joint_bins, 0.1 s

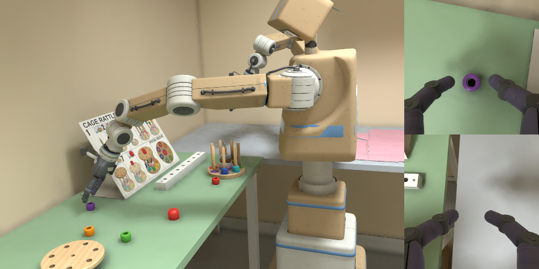R joints 143 55 -124 136 -70 -4 -104, 405 -330 200, 51 0 -86, 0 -100 0, 32, tips 0 -25 146, 0 24 146. L joints 96 23 -125 44 -44 4 -134, 659 394 51, 51 14 -85, 26 -97 0, 42, tips 0 29 146, 0 -29 147. Torso joints 446. Base. Camera -118 1246 495, 39 -89 -24, -92 -38 -7

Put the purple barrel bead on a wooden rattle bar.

128 128 128 128 128 128 128 65 128 128 128 128 128 128 128 128 128 128 128 128 128 85 128 128 128 128 128 128 128 128 128 128
